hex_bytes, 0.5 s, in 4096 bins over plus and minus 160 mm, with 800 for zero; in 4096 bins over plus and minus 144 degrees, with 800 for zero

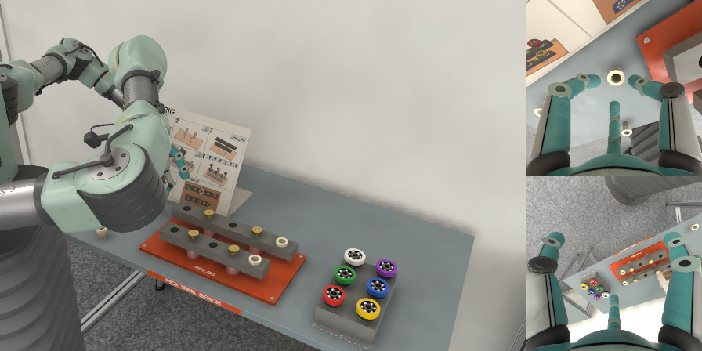R -191 525 815, 0 100 0, -7 0 100, 142, tips 0 -82 147, 71 41 147, -71 41 147. L -279 889 1341, 0 100 0, 89 0 -45, 46, tips 0 32 146, 27 -15 146, -27 -15 146. Base. Camera 971, 3 52 86, 100 -6 0

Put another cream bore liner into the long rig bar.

80180180080080080000080080080080080080080080080080480380E8007FD801AC4800800800800800800800800800800800800
